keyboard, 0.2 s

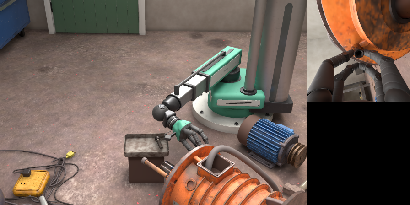R 188 889 1150, 67 19 -72, -8 98 19, 16, tips 19 -16 144, 18 17 147, -18 5 144, -18 -4 144. Camera 1184, 0 51 86, 100 1 0

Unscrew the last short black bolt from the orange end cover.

> a2 f7 k15 q5 j18 x15 index 0 -1 -1
